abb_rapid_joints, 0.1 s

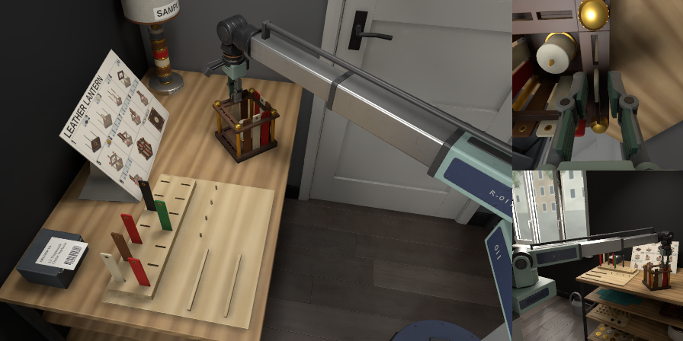R joints 34 92 258 258 0 -92 -77, 857 -548 156, 0 1 -100, 68 -73 -1, 22. Torso joints 626. Base. Camera 604 458 917, 12 -66 -74, -98 -19 1
MoveAbsJ [34.3,91.6,258.4,258.4,0.4,-92.0,-77.1], vmax, fine, tool0;
g_MoveTo 22.2;
Set_torso [626.2];
Set_base [0.0,0.0,0.0];

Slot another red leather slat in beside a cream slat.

MoveAbsJ [34.3,91.7,258.2,258.2,0.4,-92.0,-77.1], vmax, fine, tool0;
g_MoveTo 22.0;
